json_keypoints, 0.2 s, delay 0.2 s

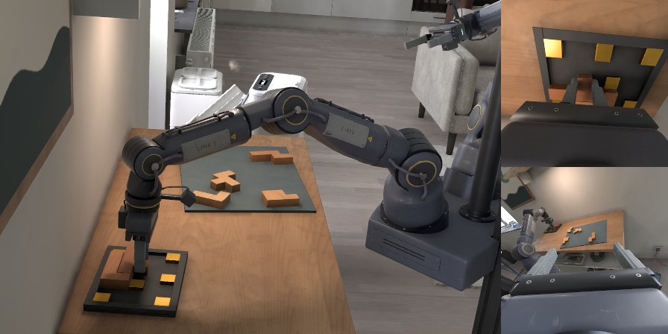R 367 -288 1132, 35 90 -27, 86 -42 -28, 110. L 294 777 841, 1 1 -100, -67 74 0, 25. Base. Camera -722 1600 1597, 62 -69 -38, -72 -69 7
{"right": {"points": [324.4, -395.1, 1165.2, 310.4, -260.2, 1150.1, 422.6, -315.1, 1114.3]}, "left": {"points": [293.3, 775.6, 960.6, 278.9, 793.7, 840.7, 309.3, 759.9, 840.6]}, "base": [0.0, 0.0, 0.000]}

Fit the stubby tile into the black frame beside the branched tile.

{"right": {"points": [324.4, -395.0, 1165.1, 310.4, -260.1, 1150.1, 422.6, -315.0, 1114.4]}, "left": {"points": [293.7, 775.4, 962.9, 274.0, 799.4, 843.1, 314.4, 754.5, 842.7]}}
